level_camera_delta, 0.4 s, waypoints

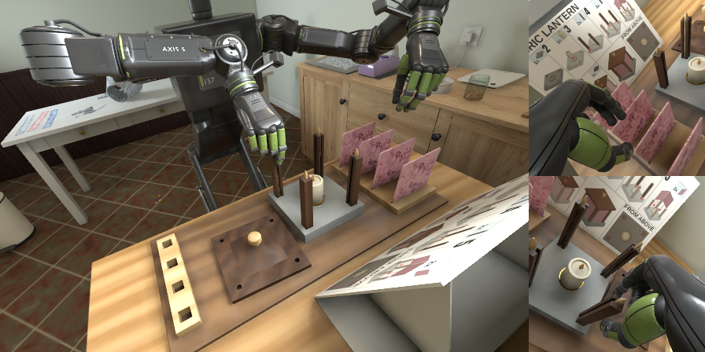R -17 294 477, 3 100 -1, 48 -2 -88, 18, tips 15 24 124, 15 70 125, 6 43 70, -9 40 62, -21 39 56. L 280 242 563, -23 97 0, 4 1 100, 30, tips 15 -25 124, 24 -69 125, 6 -69 125, -10 -40 66, -21 -39 59. Base. Camera 1277, -7 59 81, 99 12 0

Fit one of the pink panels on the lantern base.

R501491500500500500499t500500500i500499500m501499502r500500503l500500503 L501502491500497499501t500500500i500500500m500500500r500500500l500500499 B500500500
